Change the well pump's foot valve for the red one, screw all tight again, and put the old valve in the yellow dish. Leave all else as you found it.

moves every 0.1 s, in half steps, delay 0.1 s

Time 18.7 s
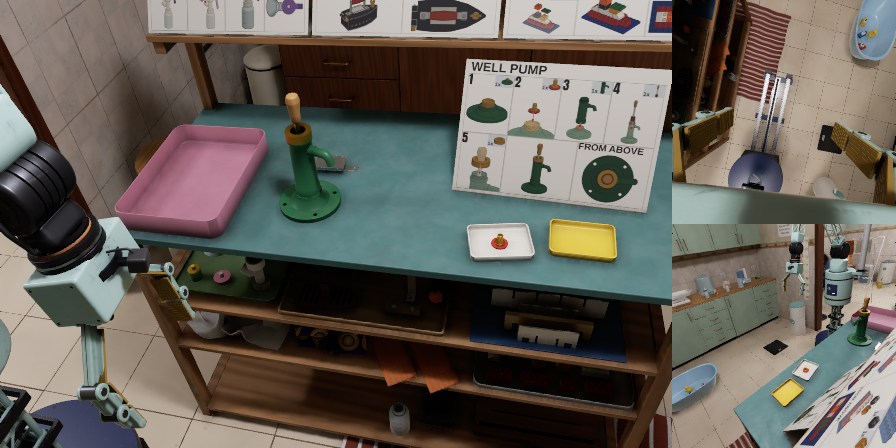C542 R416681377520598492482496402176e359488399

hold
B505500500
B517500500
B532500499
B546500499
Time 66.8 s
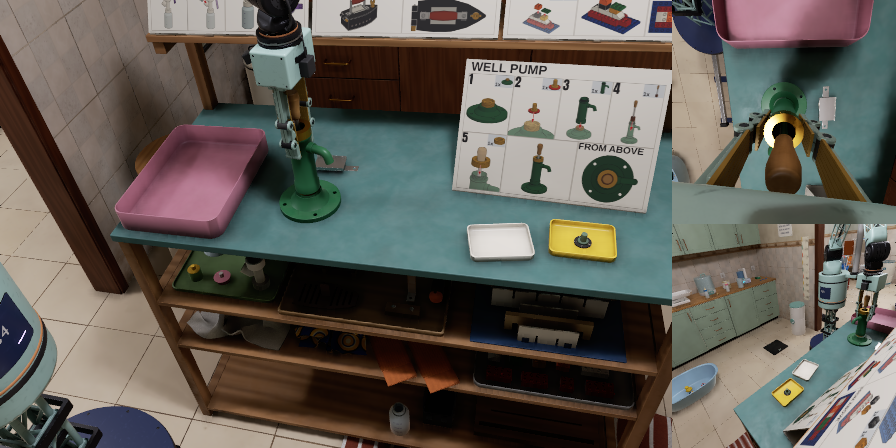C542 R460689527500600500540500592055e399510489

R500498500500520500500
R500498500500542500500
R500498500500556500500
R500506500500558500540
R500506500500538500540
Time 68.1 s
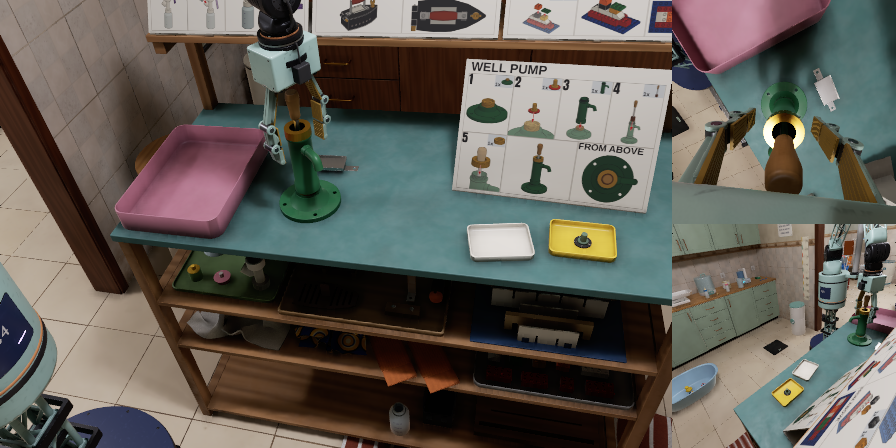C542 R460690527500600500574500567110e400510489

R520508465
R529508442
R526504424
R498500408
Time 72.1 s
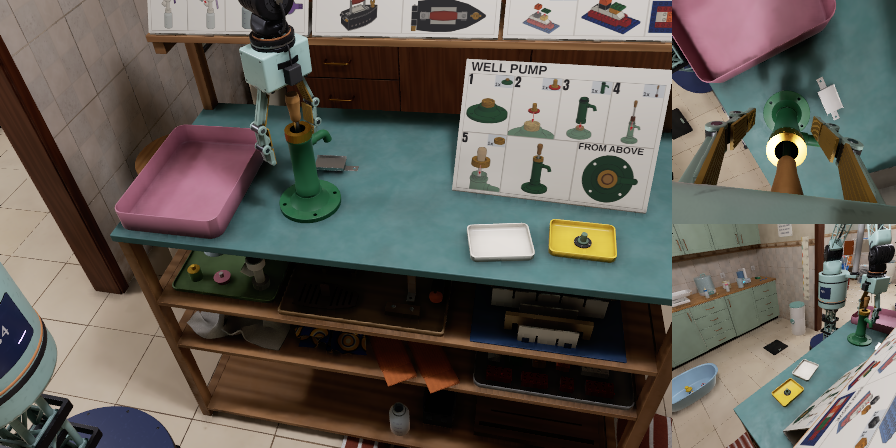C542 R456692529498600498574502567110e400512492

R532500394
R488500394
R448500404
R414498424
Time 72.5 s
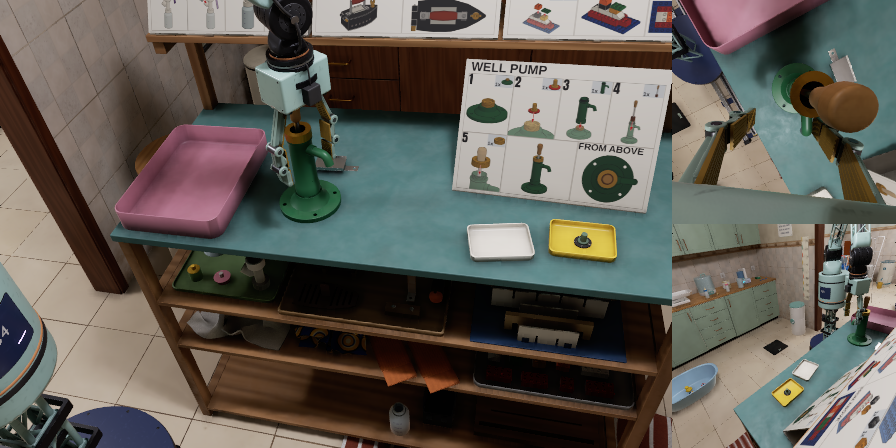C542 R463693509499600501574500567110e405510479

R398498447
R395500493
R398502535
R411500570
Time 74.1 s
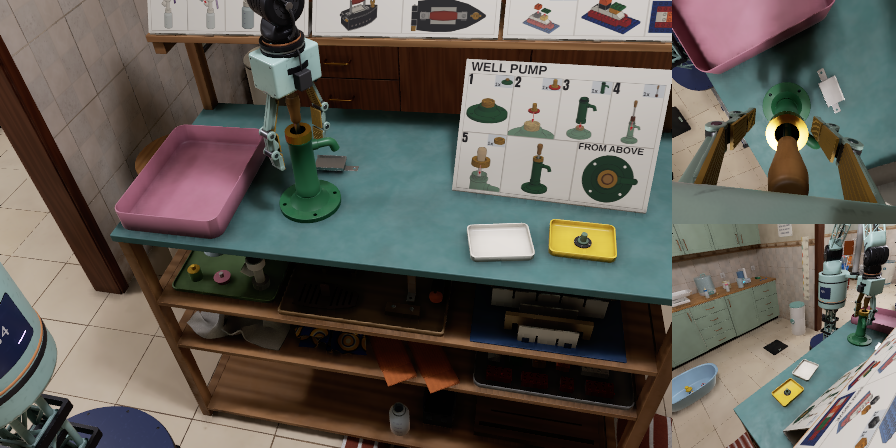C542 R461693524499600499574502567110e403513489

R516498472499496497500
R507500497499480497500
R500500519498464499500
R485500533498456499500
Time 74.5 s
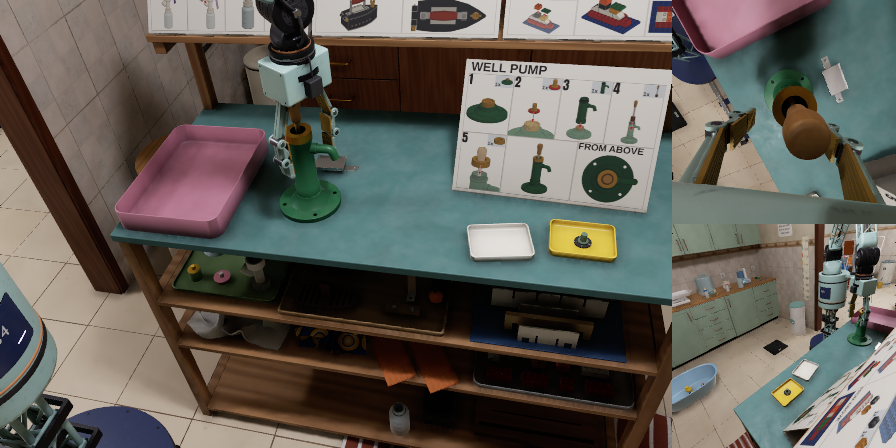C542 R465693519500600500570500571110e405513485

R472500539498454499500
R472500532500454500500
R482500520500456500500
R493500510500472500500
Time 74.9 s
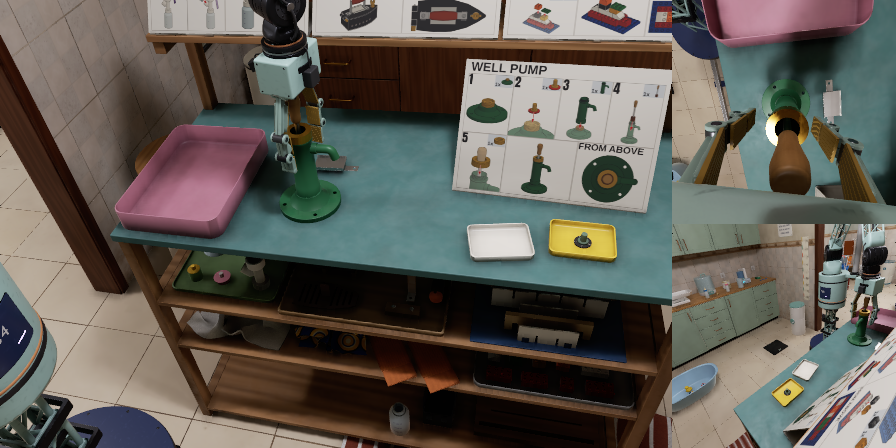C542 R461693526500600499544501590110e402513490

hold
R500500500
R501500498502500501500
hold
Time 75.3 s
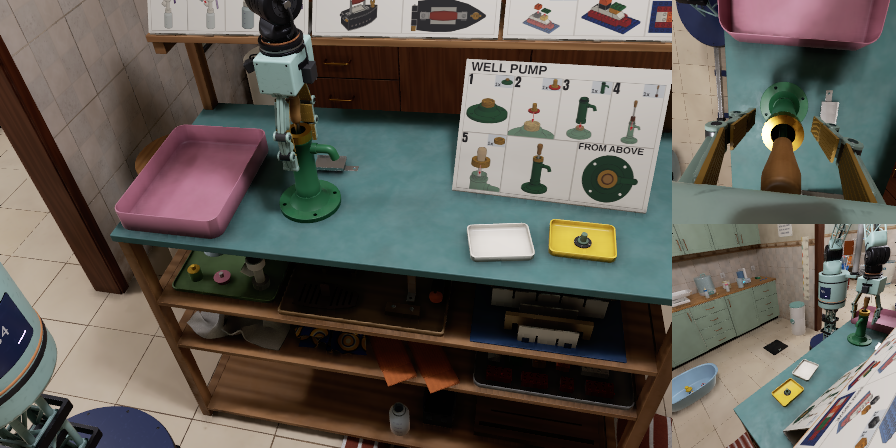C542 R460693527501600499532501595110e401513491

hold
R500500500500500500470
hold
R500502500
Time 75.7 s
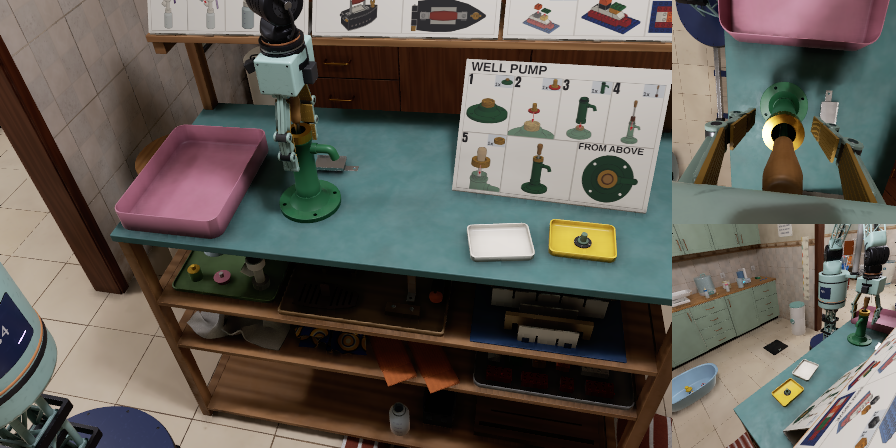C542 R460693527500600500531500595110e402513490

hold
hold
hold
R501500498500502500460
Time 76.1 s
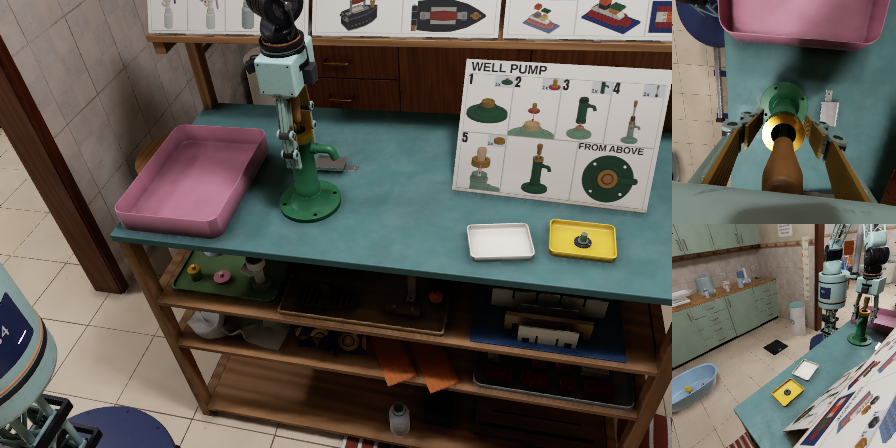C542 R460693527500600500531500595080e402513490

R501500498500502500460
R498500499500500500460
R497500501500500500460
R498500499500502500490
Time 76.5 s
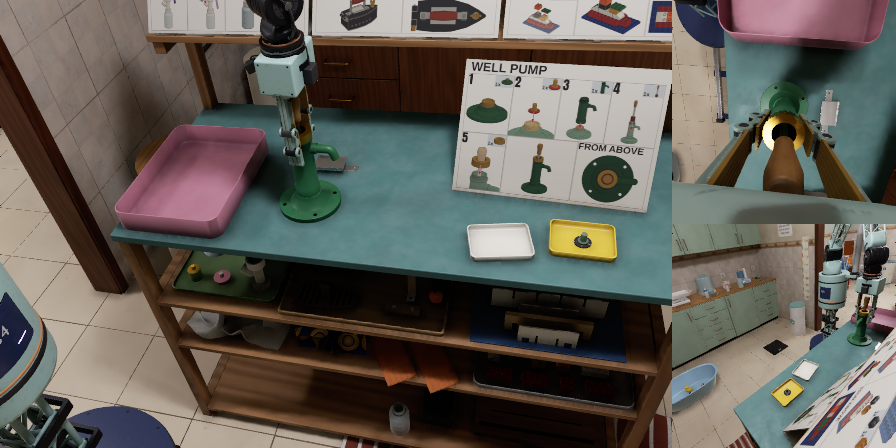C542 R460693527500600500532500595055e402513490

R498500499500518500490
R498500499500536500490
R497500501500552500500
R499500502500560500500
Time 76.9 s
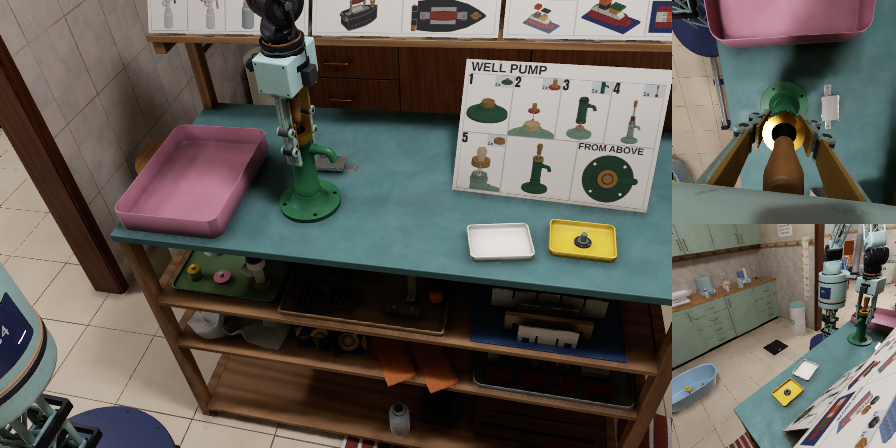C542 R460693527500600500547500588055e402513490

R500500500500560500500
R500500500500556500500
R500500500500548500500
R500498500500542500500
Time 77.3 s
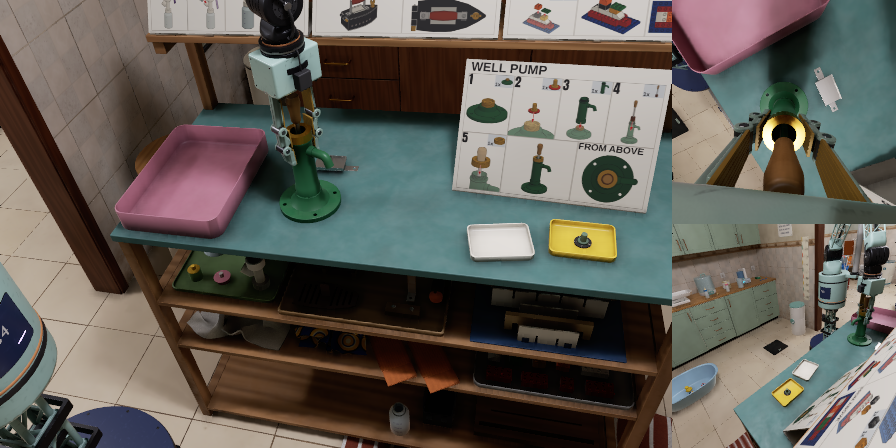C542 R460693527500600500578500563055e402513490

R500498500500534500500
R500500500500528500500
hold
hold
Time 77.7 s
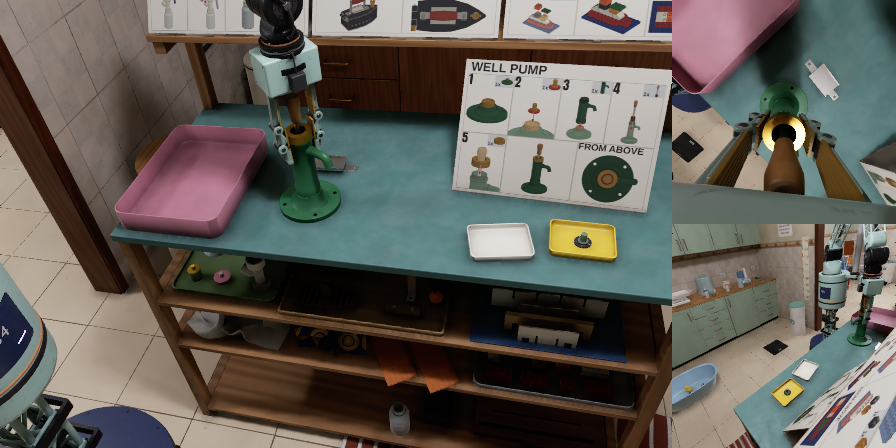C542 R460693527500600500589500546056e402513490

hold
R501500498500502500524
hold
hold
hold
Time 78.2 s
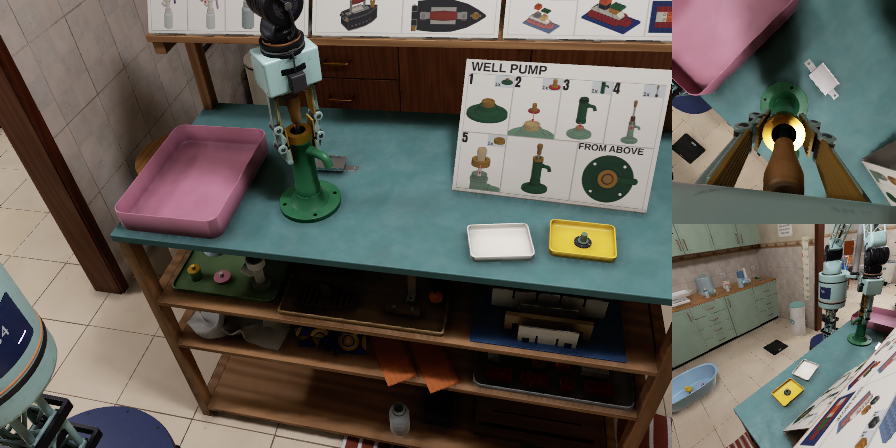C542 R460693527500600499589500545058e402513490

R499500502500502500500
hold
R500488500
R500468500
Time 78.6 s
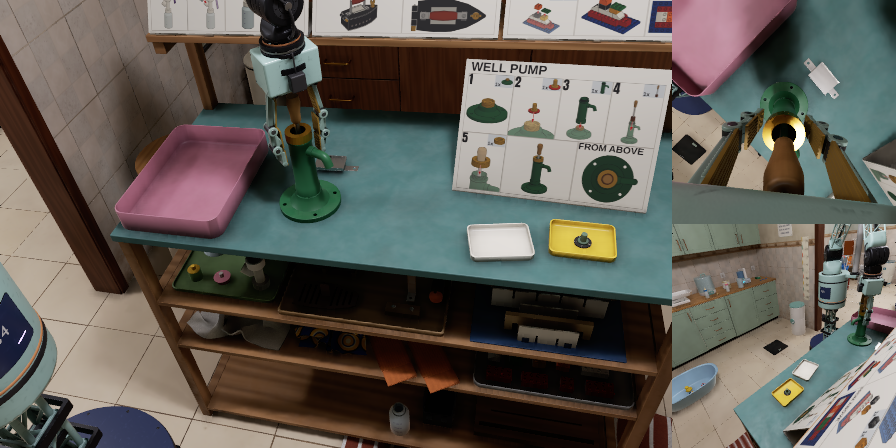C542 R460693527500600500590500544080e402513490

R502446494
R506436487
R518446466
R532466437
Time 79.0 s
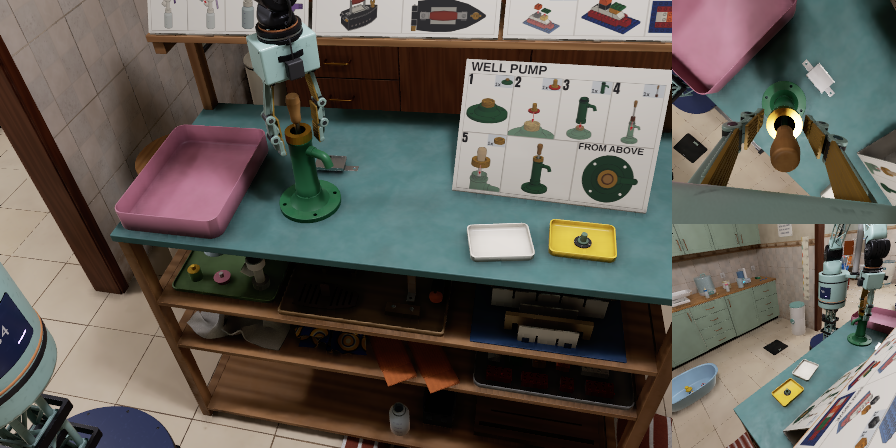C542 R460684526501600500590500544080e398507487

R539486415502500497530
R537492404506502487500
R526490414511504476500
R513490429516506465500
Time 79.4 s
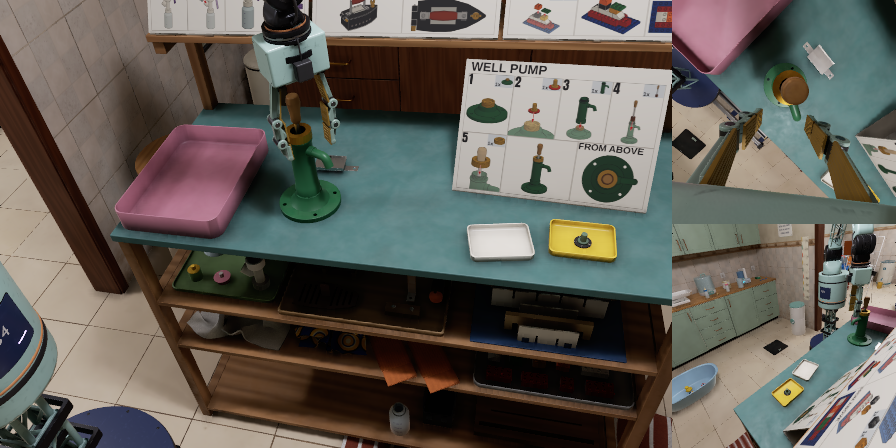C542 R467679511504600502590496544092e398502475

R503490452514506464500
R497492472508504474500
R499496487503502485500
R500500493503500492500
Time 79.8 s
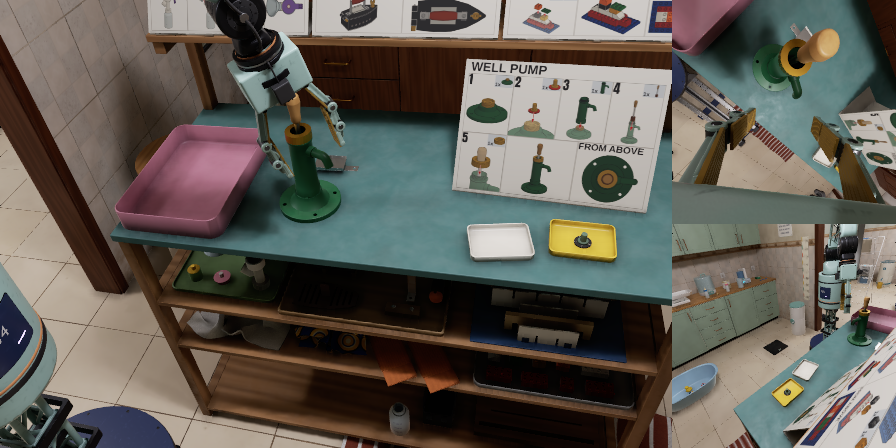C542 R468677500525596511588472539110e393494466

R496498495504500493500
R497496493506502492500
R502498487504502491500
R504498479501502491500
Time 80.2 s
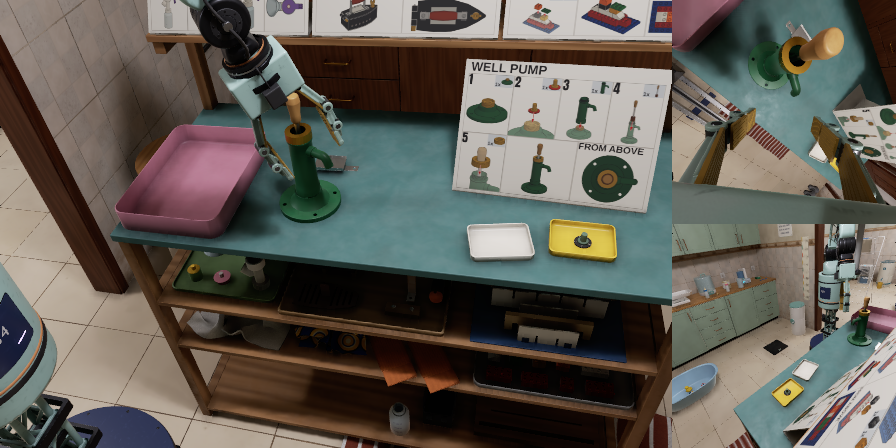C542 R468677498531594514586466538110e392493465

R503498481501502491500
R498498489502502489500
R497496479507504483500
R496492462510506473500
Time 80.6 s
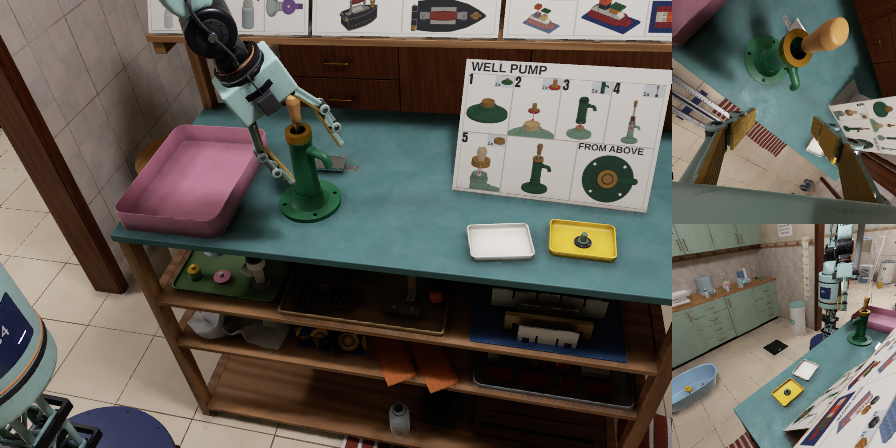C542 R468676495538591515584459536110e391492463

R496488459512506474500
R496490466509504479500
R500496478503502488500
R499500490501502496500
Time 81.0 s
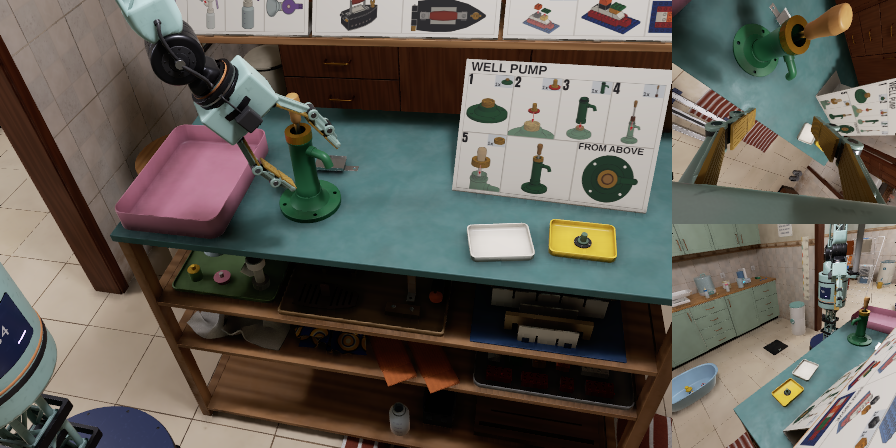C542 R468674488552583520577444530110e392491459

hold
hold
hold
hold
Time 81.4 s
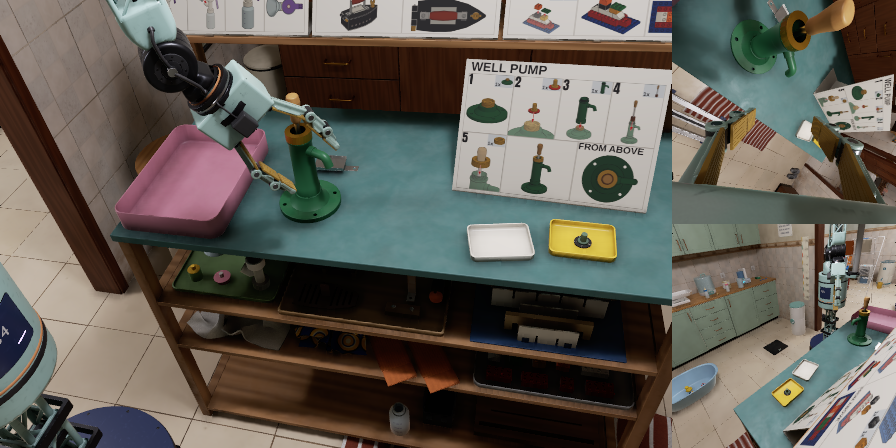C542 R468674487554582520576442529110e392491459

R500502500
hold
hold
hold
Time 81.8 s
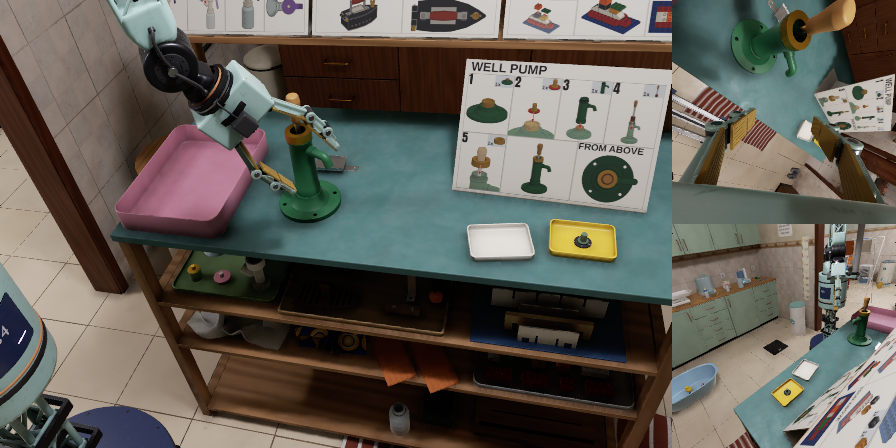C542 R468675487554582520577442529110e392492459

hold
hold
hold
hold
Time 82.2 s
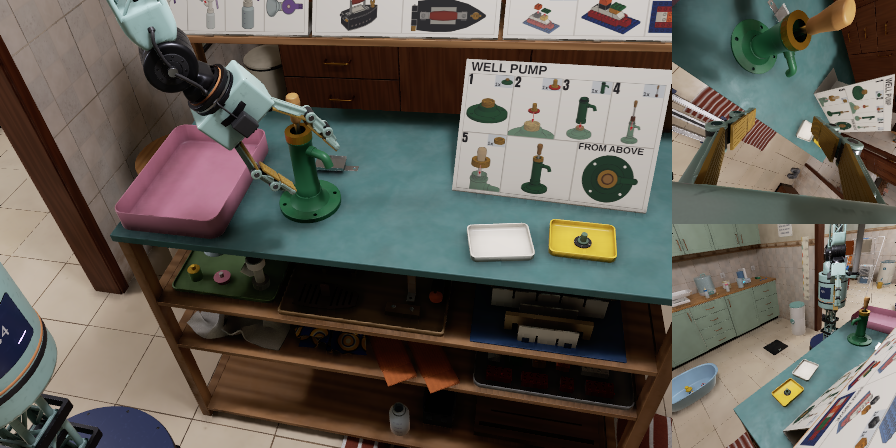C542 R468675487554582520577442529110e392492459

hold
hold
hold
hold
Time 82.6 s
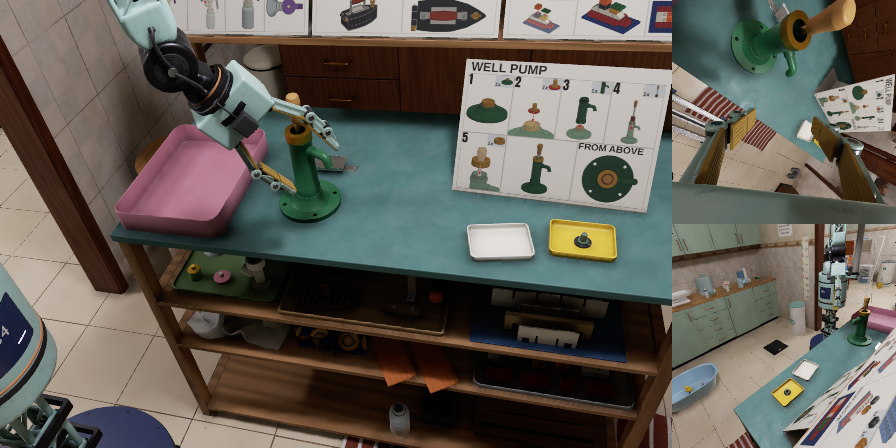C542 R468675487554582520577442529110e392492459

done
